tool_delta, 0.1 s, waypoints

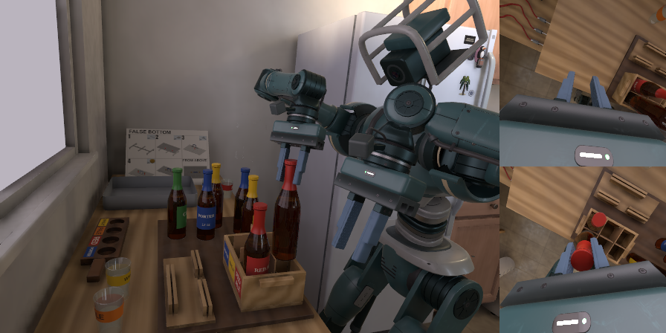R 98 179 676, -16 95 -26, -83 2 56, 30. L 158 207 418, -31 94 -14, -46 -1 89, 30. Base. Camera 1291, 1 23 97, 100 -6 0

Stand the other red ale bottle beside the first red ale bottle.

R488501536499501500471 L499500500501500499500 B500500500
